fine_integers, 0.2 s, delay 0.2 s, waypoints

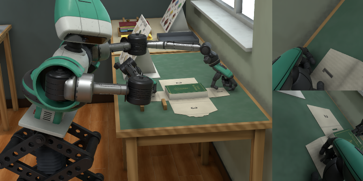R 379 253 -2, 4 5 -100, 70 71 6, 29, tips 16 17 107, 16 78 108, 6 44 74, -10 40 66, -21 39 60. L 744 338 -2, -10 1 -100, -98 17 10, 29, tips 16 -16 107, 16 -77 107, 6 -44 74, -10 -40 66, -21 -39 60. Base. Camera 500 -1733 760, -8 94 -34, 100 7 -4
37861,25348,-198,11791,28942,944,2926,1582,1651,10700,1625,7781,10781,618,4372,7431,-1039,3984,6650,-2149,3898,6007,74366,33784,-173,19777,-23548,-1131,2894,1574,-1644,10714,1608,-7721,10685,615,-4355,7431,-979,-4024,6592,-2146,-3917,5962,0,0,0

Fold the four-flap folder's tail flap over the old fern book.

39181,26497,-322,11919,28898,1060,3006,1594,1587,10727,1549,7796,10798,597,4370,7440,-955,4000,6642,-2117,3898,6047,73065,33541,-414,19704,-23487,-1293,2952,1573,-1560,10712,1595,-7824,10889,586,-4353,7417,-988,-4017,6633,-2122,-3915,6010,0,-28,-3
